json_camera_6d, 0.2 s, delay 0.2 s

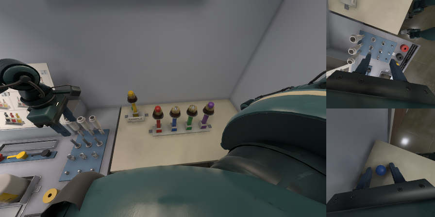R 483 172 659, 32 86 40, -75 48 -45, 50. L -339 62 432, 0 68 74, 20 72 -66, 54. Base. Head -31 47. Camera 618, 0 -68 -73
{"right": {"position": [0.483, 0.172, 0.659], "rotation": [0.582, 0.158, -0.798, -0.750, 0.484, -0.451], "gripper": 0.050}, "left": {"position": [-0.339, 0.062, 0.432], "rotation": [0.981, -0.143, 0.134, 0.196, 0.721, -0.665], "gripper": 0.054}, "base": [0.000, 0.000, 0.000], "head": [-0.547, 0.822]}

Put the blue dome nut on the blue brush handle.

{"right": {"position": [0.483, 0.172, 0.660], "rotation": [0.582, 0.157, -0.798, -0.750, 0.484, -0.451], "gripper": 0.014}, "left": {"position": [-0.339, 0.062, 0.431], "rotation": [0.981, -0.143, 0.134, 0.196, 0.721, -0.665], "gripper": 0.054}, "base": [0.000, 0.000, 0.000], "head": [-0.547, 0.822]}
